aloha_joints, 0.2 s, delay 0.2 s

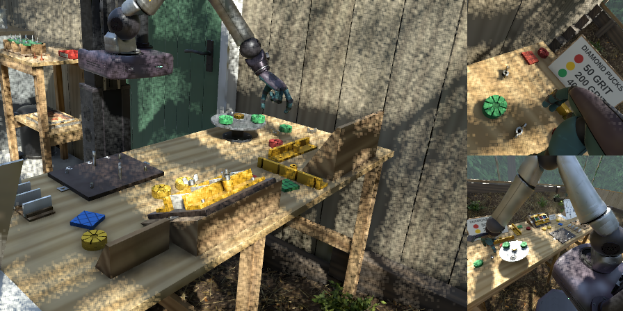R joints -30 49 15 97 85 -21 -76, 508 362 108, 0 -1 -100, 93 36 0, 79, tips 15 0 124, 23 93 126, 6 94 125, -10 41 66, -21 39 58. Torso joints 752. Base. Camera 1491 -846 501, -65 67 -36, 70 72 7
[-0.527, 0.855, 0.266, 1.687, 1.487, -0.368, -1.331, 0.82, 0.015, 0.000, 0.124, 0.023, 0.093, 0.126, 0.006, 0.094, 0.125, -0.010, 0.041, 0.066, -0.021, 0.039, 0.058, 0.752, 0.000, 0.000, 0.000]

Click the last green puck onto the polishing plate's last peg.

[-0.603, 1.019, 0.313, 1.478, 1.546, -0.366, -1.507, 0.82, 0.015, 0.000, 0.124, 0.023, 0.093, 0.126, 0.007, 0.094, 0.125, -0.010, 0.040, 0.066, -0.022, 0.039, 0.059, 0.752, 0.000, 0.000, 0.000]
